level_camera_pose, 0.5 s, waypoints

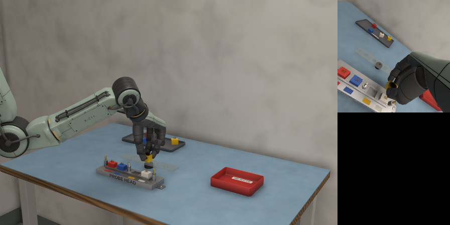R -68 499 1290, 0 100 0, 56 0 83, 15, tips 20 37 148, 31 71 150, 8 72 150, -14 49 72. Camera 592, 0 27 96, 100 0 0
R483625572500600500556500583015t500500500i500500500m500500500r500500500

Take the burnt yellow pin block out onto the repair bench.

R513629572500600500555500583001t501514496i499494498m500493497r500502496
